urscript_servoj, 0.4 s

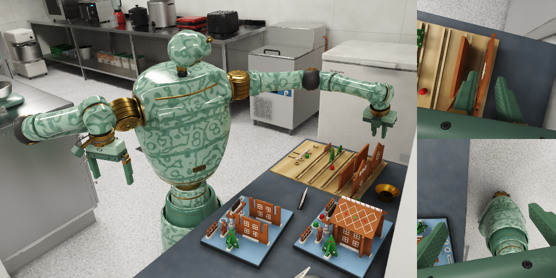R joints 152 80 -117 126 159 -131 144, 361 -360 322, 0 0 -100, -76 -65 0, 110. L joints 92 74 -80 65 106 -116 -41, 456 673 184, -13 31 -94, 94 35 -1, 25. Torso joints 257. Base. Camera 1267 -449 871, -81 37 -47, 45 89 -9
servoj([2.6549, 1.3916, -2.0356, 2.2009, 2.7677, -2.2867, 2.5126]) # right
rq_move(0) # right
servoj([1.6033, 1.2919, -1.3955, 1.1371, 1.8584, -2.0199, -0.7111]) # left
rq_move(197) # left
set_torso([0.257])
set_base([0.000, 0.000, 0.0000])

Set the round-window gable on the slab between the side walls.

servoj([2.6546, 1.3904, -2.0359, 2.2004, 2.7679, -2.2866, 2.5129]) # right
servoj([1.5659, 1.2804, -1.3961, 1.1034, 1.8145, -1.9440, -0.7603]) # left
set_base([0.000, 0.000, -0.0002])
